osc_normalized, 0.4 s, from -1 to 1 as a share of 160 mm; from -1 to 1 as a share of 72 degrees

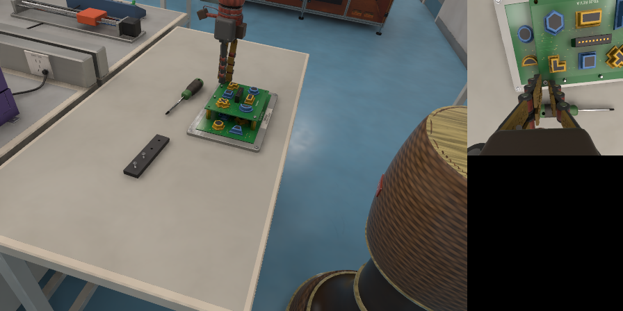R 709 -163 71, 0 0 -100, -11 99 0, 13. Camera 335 660 531, 27 -71 -65, -90 -43 11

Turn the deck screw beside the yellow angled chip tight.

[0.062, -0.010, 0.009, 0.000, 0.000, 0.000, 0.81]
